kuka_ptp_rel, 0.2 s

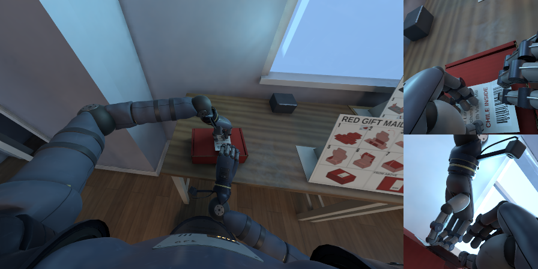R joints -3 19 -59 113 -99 -69 86, 431 -65 906, 92 -19 -35, 35 0 94, 11, tips 15 34 124, 21 60 125, 4 60 125, -12 61 121, -27 62 110. L joints 75 23 -87 97 70 -57 14, 499 -47 891, -7 6 -100, -46 88 8, 21, tips 15 -29 124, 21 -65 126, 4 -65 125, -13 -65 122, -27 -68 109. Torso joints 686. Base. Head 5 52. Camera 124 7 1390, 61 5 -79, 9 -100 0

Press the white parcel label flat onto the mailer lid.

R: GRIP(11.7)
L: GRIP(22.5)
L: SET_index({index_x 0.0, index_y -1.1, index_z 0.3})
